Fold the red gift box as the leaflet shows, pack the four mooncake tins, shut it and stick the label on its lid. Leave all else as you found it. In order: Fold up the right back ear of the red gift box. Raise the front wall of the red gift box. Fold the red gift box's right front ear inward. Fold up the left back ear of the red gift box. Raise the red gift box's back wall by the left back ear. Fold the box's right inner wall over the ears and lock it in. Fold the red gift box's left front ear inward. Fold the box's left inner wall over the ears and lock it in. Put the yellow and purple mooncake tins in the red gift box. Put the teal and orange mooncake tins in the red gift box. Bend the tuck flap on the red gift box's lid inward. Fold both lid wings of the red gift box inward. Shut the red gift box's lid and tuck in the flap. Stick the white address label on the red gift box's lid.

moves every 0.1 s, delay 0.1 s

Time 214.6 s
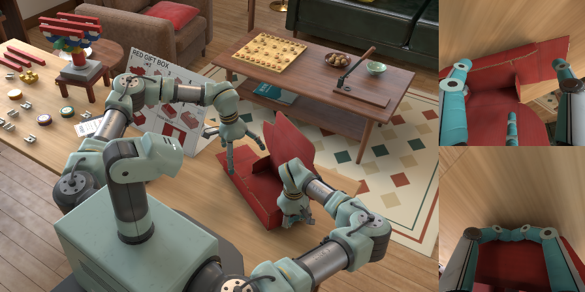C542 R561768453510599510401510507004t500493631i505502632m485509632e585695384 L520741502523597498438516577137t500573651i568461648m432461649e437672491

Lt500405479i454522506m543525506
Lt500433476i462519501m537522501
hold
Rt500514488i480490479 Li492504499m507505499
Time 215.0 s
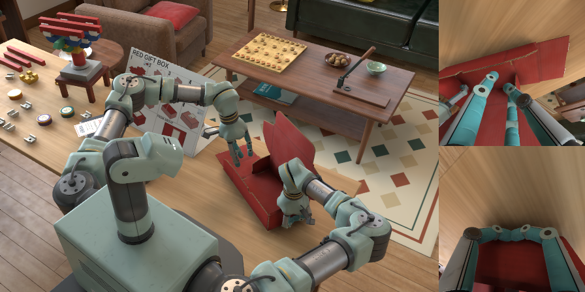C542 R561768453510599510401510507004t500493631i505502632m485509632e585695384 L520741502523597498438516577035t500476637i520484657m477487657e437672491

Lt500499499i496503496m504502496
Rt500513488i480491479 Lt500507504i496505485m505503486
Ri481491479 Lt500520511i499505467m505502467
Rt500512488i481492479 Lt500528513i502503458m497497458
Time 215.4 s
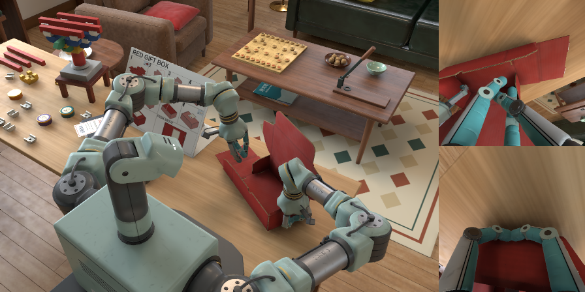C542 R561768453510599510401510507004t500493631i505502632m485509632e585695384 L520741502523597498438516577017t500475636i509491648m489495649e437672491

Li507498467m493495466
Rt500511488i481493479 Lt500517507i504496480m496495479
Ri482493480m523487481 Lt500507502i503497496m497497495
Rt500511488i482494480 Li502498498m498499498
